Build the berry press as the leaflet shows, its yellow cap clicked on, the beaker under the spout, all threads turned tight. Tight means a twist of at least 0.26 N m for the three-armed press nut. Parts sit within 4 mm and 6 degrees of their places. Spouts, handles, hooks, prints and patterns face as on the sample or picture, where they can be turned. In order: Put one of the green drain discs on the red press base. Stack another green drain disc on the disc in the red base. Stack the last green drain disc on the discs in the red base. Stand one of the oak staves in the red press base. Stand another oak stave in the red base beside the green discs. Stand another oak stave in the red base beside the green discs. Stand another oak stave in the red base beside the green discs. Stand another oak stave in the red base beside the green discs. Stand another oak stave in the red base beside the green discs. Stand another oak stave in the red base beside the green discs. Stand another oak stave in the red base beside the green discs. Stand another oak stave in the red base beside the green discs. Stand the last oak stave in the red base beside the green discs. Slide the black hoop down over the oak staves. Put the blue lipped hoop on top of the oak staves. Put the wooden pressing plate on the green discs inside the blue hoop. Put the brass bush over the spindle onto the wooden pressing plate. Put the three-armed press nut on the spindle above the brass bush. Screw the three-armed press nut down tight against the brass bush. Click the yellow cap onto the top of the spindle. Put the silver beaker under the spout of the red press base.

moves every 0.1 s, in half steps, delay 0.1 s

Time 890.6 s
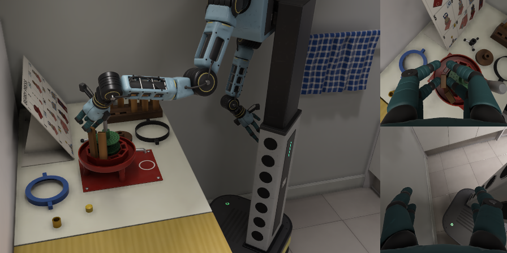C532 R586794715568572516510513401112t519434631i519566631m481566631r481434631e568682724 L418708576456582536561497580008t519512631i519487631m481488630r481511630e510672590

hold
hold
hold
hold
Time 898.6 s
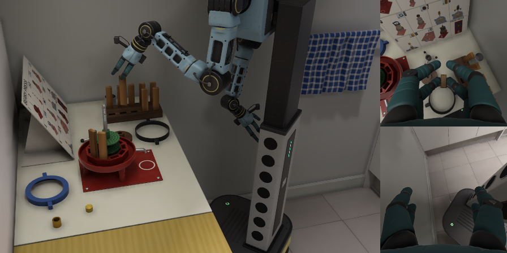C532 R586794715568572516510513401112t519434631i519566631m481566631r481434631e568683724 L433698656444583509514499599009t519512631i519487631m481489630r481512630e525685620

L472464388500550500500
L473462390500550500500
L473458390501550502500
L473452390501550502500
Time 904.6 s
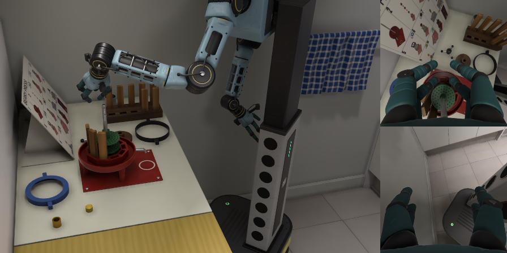C532 R586794715568572516509513401112t519434631i519566631m481566631r481434631e567683725 L419694606470583546582498558022t519519631i519481631m481481631r481519631e510665580

L551534620501448502500
L551534620501448502500
L551532620501448502500
L551532620501448502500
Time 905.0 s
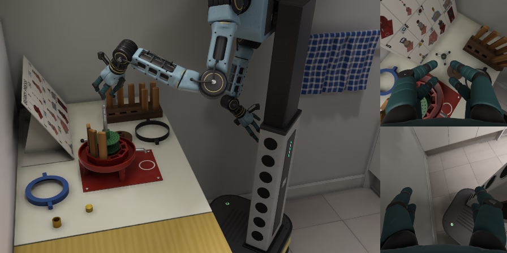C532 R586794715568572516510513401112t519434631i519566631m481566631r481434631e567683725 L426700624457583535562499578022t519519631i519481631m481481631r481519631e521674588

L551532620501448504500
L550532619499448503500
L550532619499448503500
L550530619499448503500
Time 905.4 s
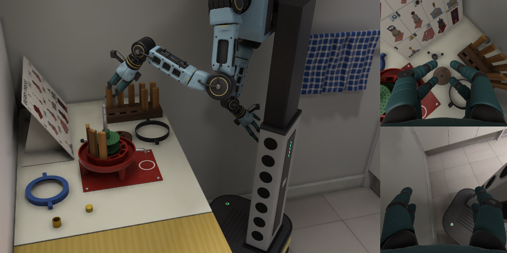C532 R586794715568572516510513401112t519434631i519566631m481566631r481434631e567683725 L434706642449583521538500593022t519519631i519481631m481481631r481519631e529681600

L550532619499448503500
L551532620499448503500e531512617
L551532620499448503500e526504616
L551532618499448503500e518498611
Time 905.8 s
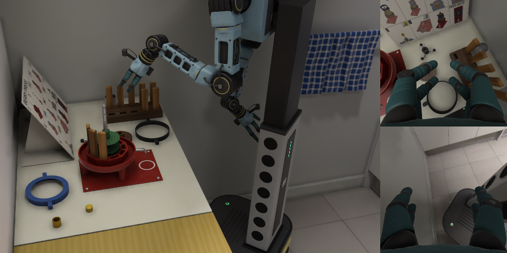C532 R586794715568572516510513401112t519434631i519566631m481566631r481434631e567683724 L441712660444583506510500600022t519519631i519481631m481481631r481519631e535685618

L548530613499452503500e501496594
L545526605499456503500e479496572
L536520582499464503500e471496549
L527514557500474500500e474496532
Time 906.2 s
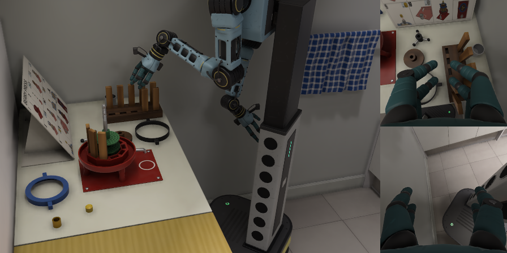C532 R587794715568572516509513401112t519434631i519566631m481566631r481434631e567683724 L449717678444582490483500599022t519519631i519481631m481481631r481519631e536684634

L516508530500484500500e482498520
hold
hold
L503500501
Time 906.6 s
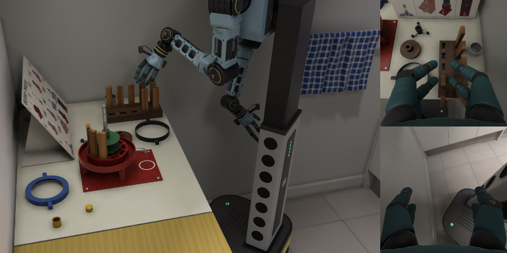C532 R586794715568572516509513401112t519434631i519566631m481566631r481434631e568682724 L452719685445582483471501596022t519519631i519481631m481481631r481519631e533684638

hold
hold
hold
hold
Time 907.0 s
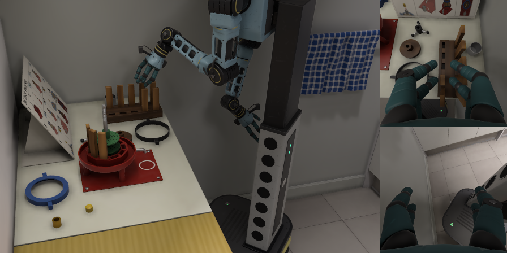C532 R586794715568572516509513401112t519434631i519566631m481566631r481434631e567683724 L452719686445582483471501596022t519519631i519481631m481481631r481519631e533684638

L501500497
L499500496
hold
L501500497
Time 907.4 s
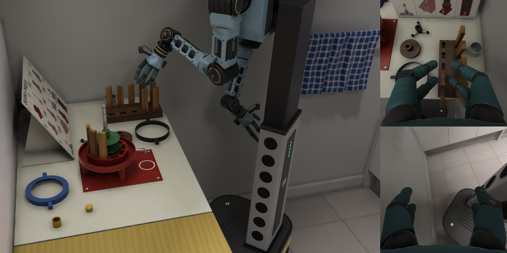C532 R586794715568572516509513401112t519434631i519566631m481566631r481434631e567683724 L452719685445582483471501596022t519519631i519481631m481481631r481519631e533684638

hold
hold
hold
L502508499
L503518501501502502500
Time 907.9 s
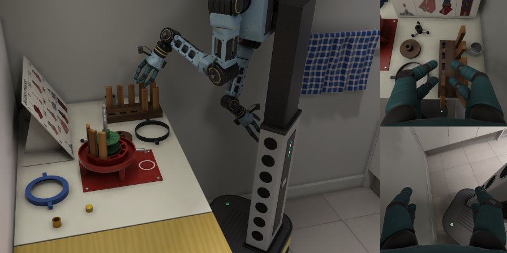C532 R586794715568572516509513401112t519434631i519566631m481566631r481434631e567683724 L452719685445582483471501596022t519519631i519481631m481481631r481519631e533684638

L503532501
L504538499
L503536498
L503528498
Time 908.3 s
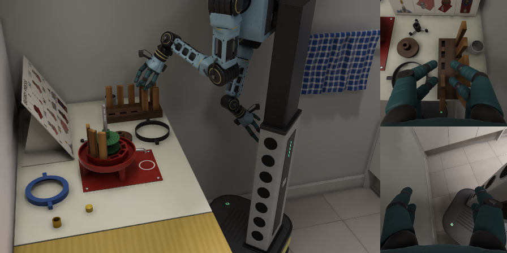C532 R586794715568572516509513401112t519434631i519566631m481566631r481434631e567683724 L452724685445582484472500596022t519519631i519481631m481481631r481519631e533684637

L502516499
L502508499
hold
hold
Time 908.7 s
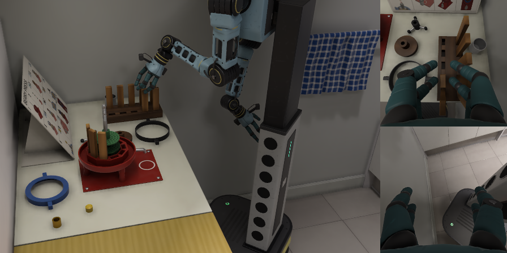C532 R586794715568572516510513401112t519434631i519566631m481566631r481434631e567683724 L452727685445582484472500596022t519519631i519481631m481481631r481519631e533684637

hold
Lt500493500i500506500m500508500r500492500
Lm500515496r500485496
Lm500516495r500485495
Lm500515494r500484494
Lm500517492r500483492
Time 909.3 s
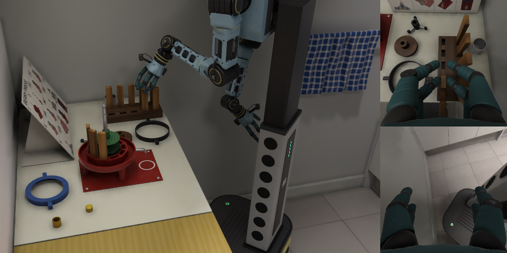C532 R586794715568572516510513401112t519434631i519566631m481566631r481434631e567683724 L452727685445582484472500596012t519514631i519486631m481488631r481512630e533684637

hold
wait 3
L502480499
L502458499
L503428501
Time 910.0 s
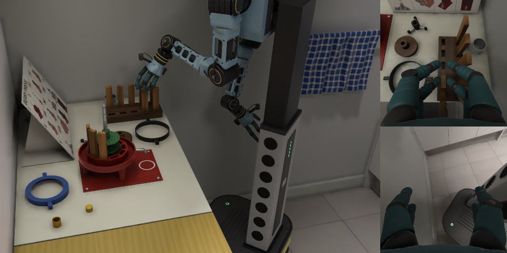C532 R586794715568572516509513401112t519434631i519566631m481566631r481434631e567683724 L452726685445582484472500596009t519512631i519487631m481488630r481511630e533684637

L502408496e494498509
L499398474500494500500e493500505
L497400446500486500500e495500496
L494420410500476500500e502502484
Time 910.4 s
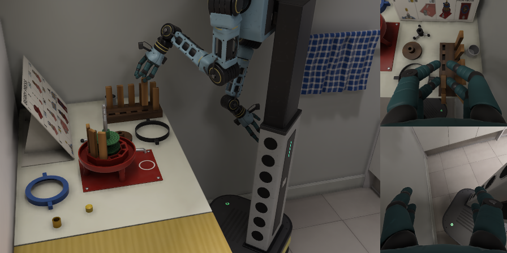C532 R587794715568572516510513401112t519434631i519566631m481566631r481434631e568682724 L452714685445582484472500596009t519512631i519487631m481488630r481511630e533684638

L492440382500470500500e508504473
L491456363500466500500e511504466
L491462356498464501500e510504464
L492464353498462501500e508504466
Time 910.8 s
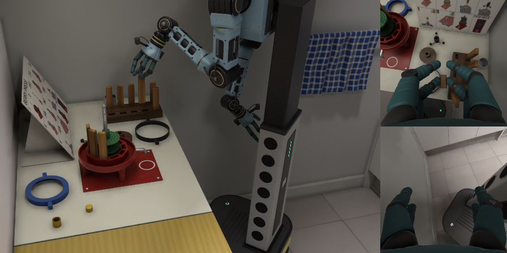C532 R587794715568572516510513401112t519434631i519566631m481566631r481434631e568682724 L451703669447582478459499591009t519512631i519487631m481488630r481511630e534684634

L492464353498462501500e512502482
L492464353498462501500e513500498
L492464353498462501500e504500502
L493460355498462501500e489500495
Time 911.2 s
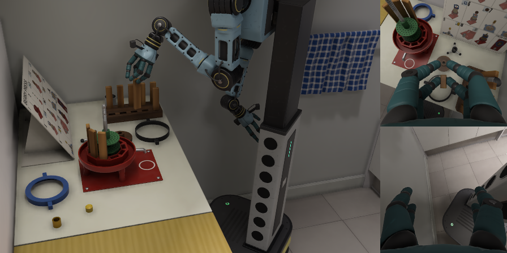C532 R586794715568572516510513401112t519434631i519566631m481566631r481434631e567683724 L448697644453582467440498580009t519512631i519487631m481488630r481511630e536685631

L492454358498462501500e473502489
L492448358498462501500e460502491
L492444360499464503500e451502509
Re499500506 L492442360500464500500e440500515
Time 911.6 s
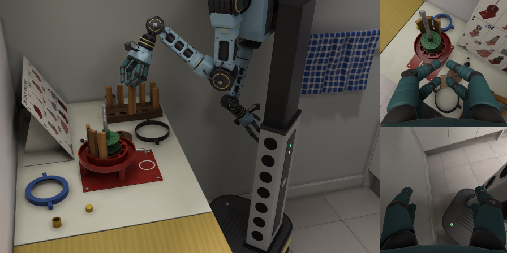C532 R587794715568572516510513401112t519434631i519566631m481566631r481434631e568682724 L447691624459582460427498569009t519512631i519487631m481488630r481511630e533685630

L493440362500464500500e428494530
Re501500497 L494440364498464501500e414486541
L494444364498464501500e405480545
L496464362498464501500e413482511
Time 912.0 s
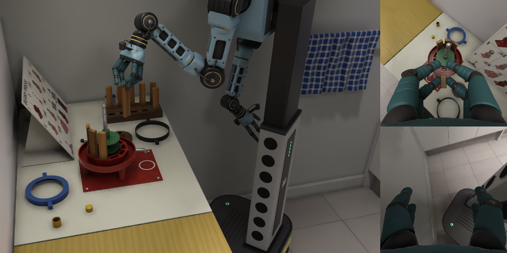C532 R586794715568572516510513401112t519434631i519566631m481566631r481434631e568682724 L445681600468582453415497552009t519512631i519487631m481488630r481511630e522684634

L495490368500466500500e430488480
L498538397500472500500e478498474
L500582432e521506488
L502614464498490501500e552512506
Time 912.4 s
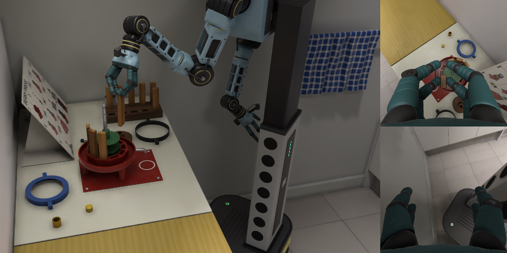C532 R586794715568572516510513401112t519434631i519566631m481566631r481434631e568683724 L443679582476582449408497538009t519512631i519487631m481488630r481511630e511682634

L504620488e561512512
L505602497
L504576502
L503546501
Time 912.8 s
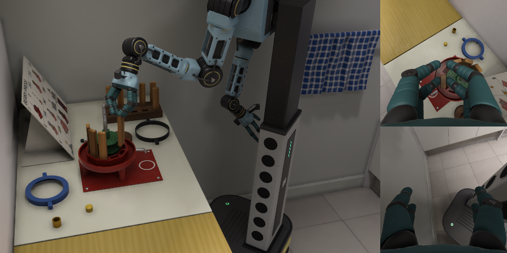C532 R586794715568572516509513401112t519434631i519566631m481566631r481434631e567683725 L443698578478582447406497534009t519512631i519487631m481488630r481511630e518684635

hold
hold
hold
hold
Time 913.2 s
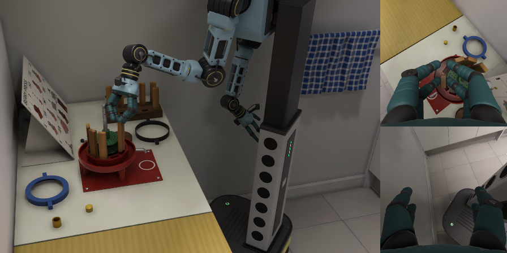C532 R586794715568572516510513401112t519434631i519566631m481566631r481434631e567683725 L443702578478582447406497534009t519512631i519487631m481488630r481511630e521684636

hold
hold
hold
L504496502
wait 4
L504510499
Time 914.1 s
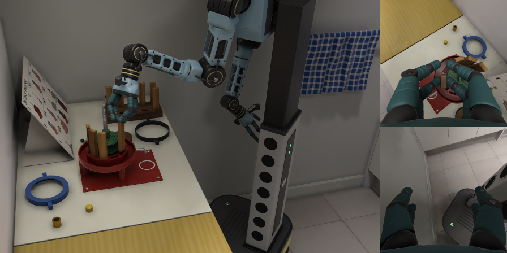C532 R586794715568572516510513401112t519434631i519566631m481566631r481434631e567683725 L443702578478582447406497534009t519512631i519487631m481488630r481511630e521684636

L506520498501500502500
L506532498
L506536498
L504536499
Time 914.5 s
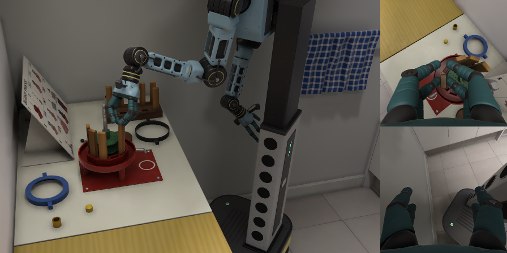C532 R586794715568572516510513401112t519434631i519566631m481566631r481434631e567683725 L444705578478582448406496534009t519512631i519487631m481488630r481511630e522684636

L503532501
L501522502
hold
hold
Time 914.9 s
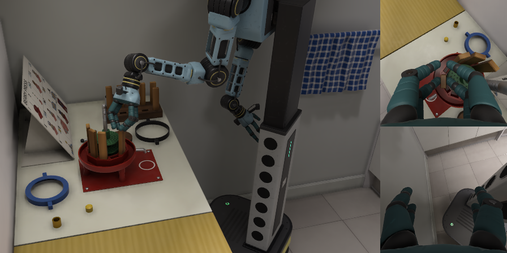C532 R586794715568572516509513401112t519434631i519566631m481566631r481434631e567683725 L444710578478582448406496534009t519512631i519487631m481488630r481511630e524684636

L503500501
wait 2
Lm500509497r500492497
L503496501m500499500r500500501
L506480498t500502500i500498500m500498500r500502500
L510460500t500505500i500495500m500496500r500504500
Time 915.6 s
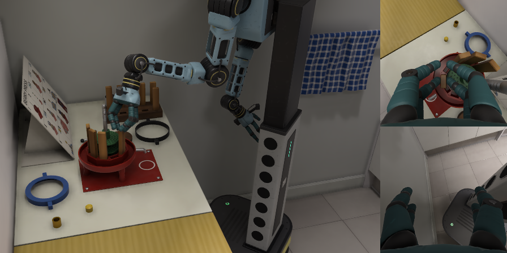C532 R586794715568572516510513401112t519434631i519566631m481566631r481434631e567683725 L444710578478582448406496534009t519512631i519487631m481488631r481512631e524684637

L514434507498502501500t500507500i500495500m500495500r500506500e496500498
L516418523498506501500t500505500i500496500m500495500e497498502
L504418555500514500500m500497500e498498511
L487432591499522498500
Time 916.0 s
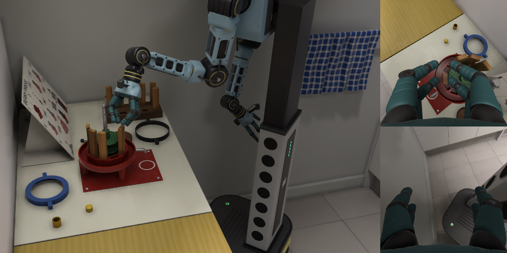C532 R586794715568572516510513401112t519434631i519566631m481566631r481434631e567683725 L445704578477582448406496535018t519518631i519483631m481484631r481516631e524684637

L471460617499528498500i500499500e507498517
L464488631499532498500e514500507
L461512635499534498500e522504490
L461526635500534500500e519504485
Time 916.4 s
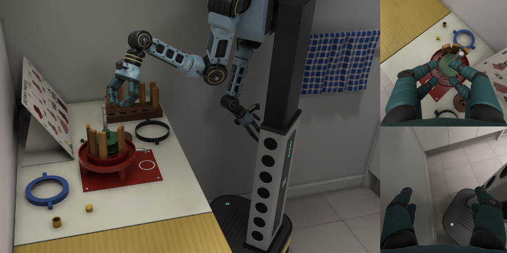C532 R586794715568572516510513401112t519434631i519566631m481566631r481434631e568682724 L442694594470582450412497547022t519519631i519481631m481482631r481519631e524684639

L461534635500534500500e514502495
L463538637500534500500e507498510
L461540638500534500500e496498505
L460538641500534500500e486500497
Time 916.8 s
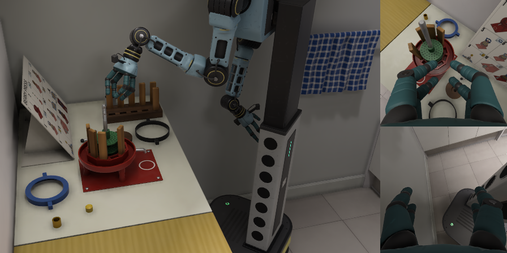C532 R586794715568572516510513401112t519434631i519566631m481566631r481434631e568683724 L435699615462581455422498562022t519519631i519481631m481482631r481519631e526684638

L461538638500534500500e479498502
L463538637502534499500e475496512
L461538635502534499500
L461538638502536499500
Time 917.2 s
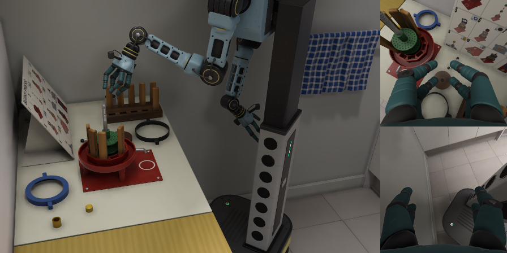C532 R586794715568572516509513401112t519434631i519566631m481566631r481434631e567683724 L429705637456581462434499575022t519519631i519481631m481482631r481519631e524684639

L461538638500536500500
L461538638500536500500e451486517
L461538638500534500500e445484516
L461538635502534499500e441480521
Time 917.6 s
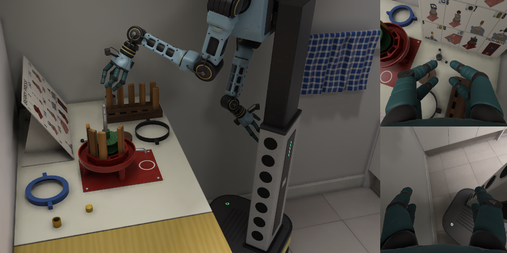C532 R586794715568572516510513401112t519434631i519566631m481566631r481434631e567683724 L423711659450581470449500586022t519519631i519481631m481482631r481519631e518682644

L464538629502532499500
L467534619502530499500
L474526597500526500500
L482518570
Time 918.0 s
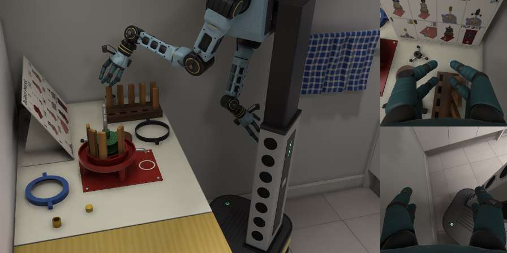C532 R586794715568572516509513401112t519434631i519566631m481566631r481434631e567683725 L417717679446582479464500593022t519519631i519481631m481482631r481519631e510678649

L491510540503512501500
hold
hold
hold
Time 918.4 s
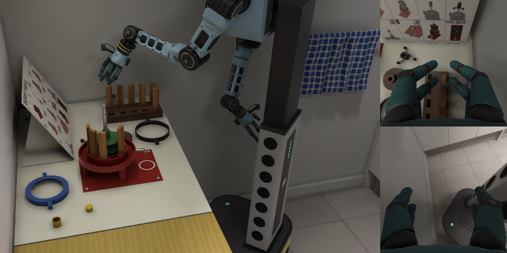C532 R586794715568572516510513401112t519434631i519566631m481566631r481434631e568683725 L414719688445582483471500596022t519519631i519481631m481482631r481519631e506676652

L502500499500500500500
hold
hold
L502508499
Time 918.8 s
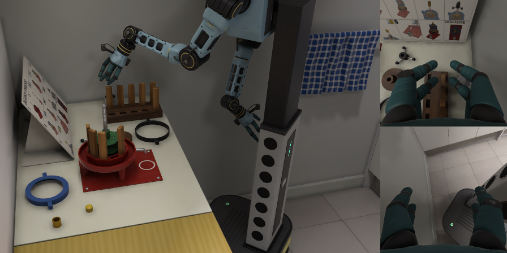C532 R587794715568572516510513401112t519434631i519566631m481566631r481434631e568683725 L414719689445582484472500596022t519519631i519481631m481482631r481519631e506676652

L502518499
L502530499
L502538499
L502536499
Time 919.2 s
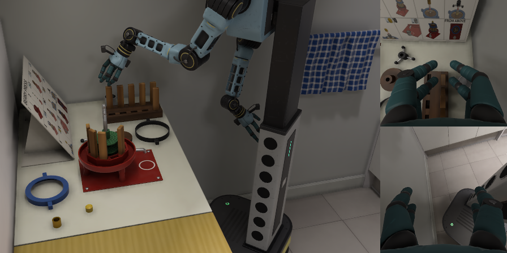C532 R586794715568572516509513401112t519434631i519566631m481566631r481434631e568683725 L414722689445582484471500596022t519519631i519481631m481482631r481519631e506676652

L503530498
hold
hold
hold
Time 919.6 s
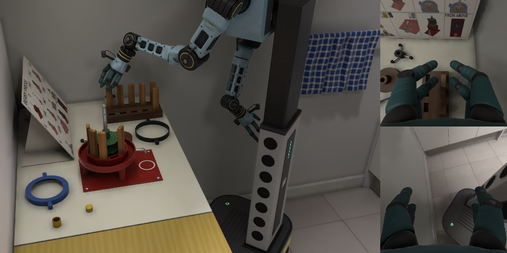C532 R586794715568572516509513401112t519434631i519566631m481566631r481434631e568683725 L414727689445582484471500596022t519519631i519481631m481482631r481519631e506675652

hold
Lt500493500i500506500m500507500r500492500
Lm500515496r500485496
Lm500515496r500484495
Li500503500m500516494r500484494
